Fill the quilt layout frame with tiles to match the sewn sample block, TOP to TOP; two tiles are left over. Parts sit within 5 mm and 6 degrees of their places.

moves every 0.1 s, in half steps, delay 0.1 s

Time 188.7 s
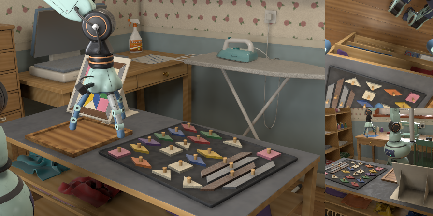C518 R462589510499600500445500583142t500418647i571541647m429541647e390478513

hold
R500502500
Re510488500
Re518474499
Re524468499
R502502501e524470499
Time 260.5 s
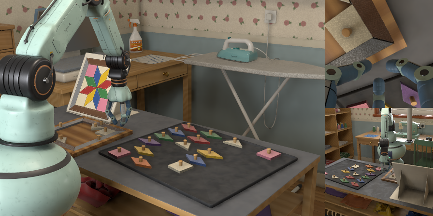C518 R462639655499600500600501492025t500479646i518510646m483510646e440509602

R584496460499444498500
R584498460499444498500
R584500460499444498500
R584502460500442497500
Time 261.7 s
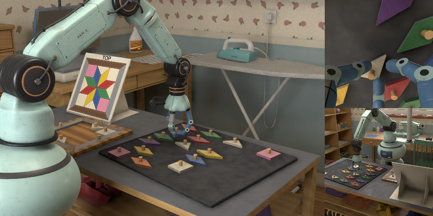C518 R514642630499600500543500590025t500479646i518510646m483510646e466517589

R530504486500480497500
R514504492
hold
R500500500500500500500
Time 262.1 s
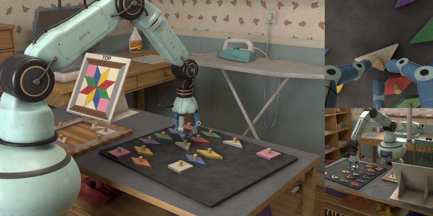C518 R519642627500600501531499595025t500479646i518510646m483510646e469519587

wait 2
R501512502
R503526500498500501500
R503530500
R500524500t500505500i496498500m503498500
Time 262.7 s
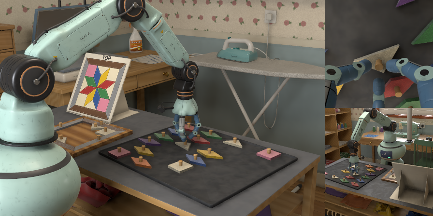C518 R519645627500600500531500595025t500479646i518510646m483510646e470522588

R500514500
R500510500t500505500i496498500m503498500
Rt500505500i496497500m504498500
Ri496498500
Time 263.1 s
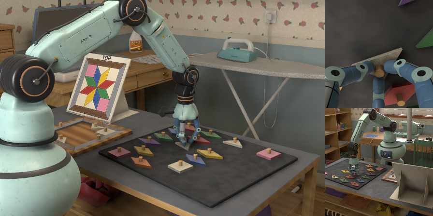C518 R520649627499600500531500595016t500485646i514508646m486508646e471525589

Rt500501500i499499500m502499500
Rt500503498i496497497m504498498
Rt500506497i492495495m507496496
hold
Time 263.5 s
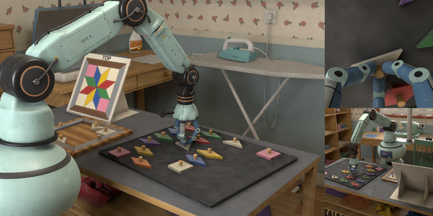C518 R520649627499600500531500595010t500488646i511506646m489507646e471525589

R500498500
R500492500t500503499i495497498m504498498
R497484502i496498499m503498499
R485468506499504498500
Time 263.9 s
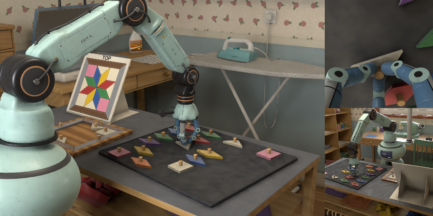C518 R520648627500600500531500595008t500488646i511506646m489506645e471523588

R466454514500510500500
R429458528500520500500i496497498m504498498
R397474541500530500500
R383484549500534500500
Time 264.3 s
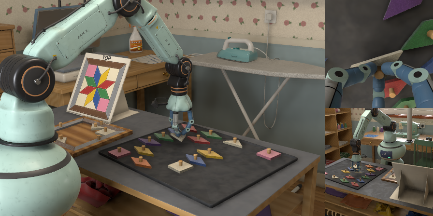C518 R508640632501600500542500591009t500488646i511507646m489506646e462514591

R378490550500536503500t500504498i495496497m505497497
R380494549500536503500i494496497m506497497
R380496549501536502500t500505498
R378496550501536502500i494496496
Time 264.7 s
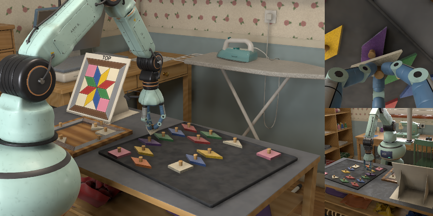C518 R485638642501600500562500579008t500488646i511506646m489506645e451509595

R378498550501536502500
R380500551500536503500
R379502551500536503500
R381504550501534502500
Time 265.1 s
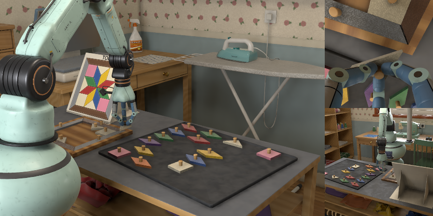C518 R455638654501600499583500556008t500489646i511506646m489506645e434507603

R381504550501534502500
R378506550501536502500
R380508549501536502500
R379508551501536502500
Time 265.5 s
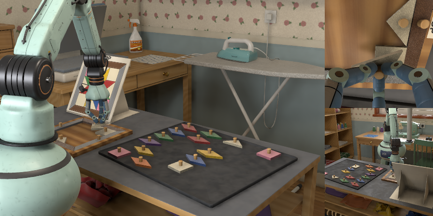C518 R432638664501600500594499535008t500489646i511506645m489506645e423509608

R383510549501536502500
R394508544501532502500
R415506536501526502500
R438506527501518502500
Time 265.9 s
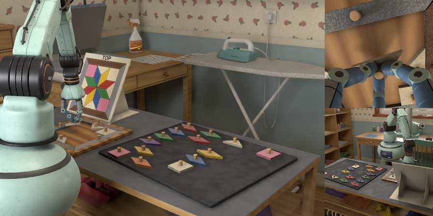C518 R406640674501600500600499510008t500489646i511506645m489506645e409515613

R457504519500512500500t500503498i497498498m503498498
R479502508
R494500502501502502500
hold
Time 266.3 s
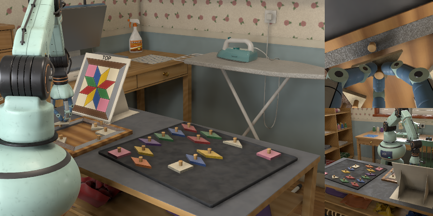C518 R396641679501600500600499500009t500488646i511506645m489506645e404518615

hold
hold
R502510499498500501500
R503520498
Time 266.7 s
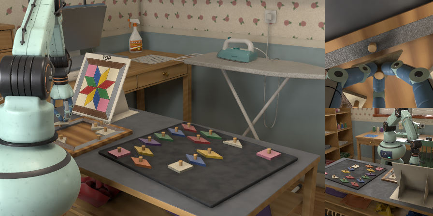C518 R396641679500600500600500499009t500488646i511506645m489506645e404519616

R503522498497500500500
R502520499
R499518498
R500516500
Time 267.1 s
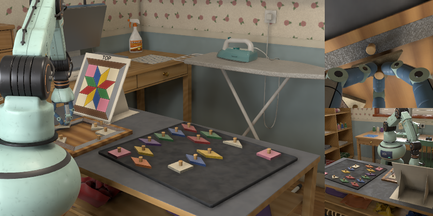C518 R396646678500600498600500499009t500488646i511506645m489506645e404521617

R498512501
R498508501
R497506502
hold
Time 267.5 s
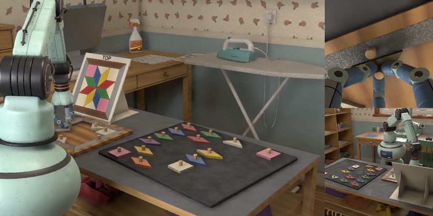C518 R396648678500600498600500499009t500488646i511506645m489506645e404523618

hold
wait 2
R498502501t500502499i497498499m502499499
R498500501t500501500i499499500m501500500
R498498501t500499500i501500500m499500500
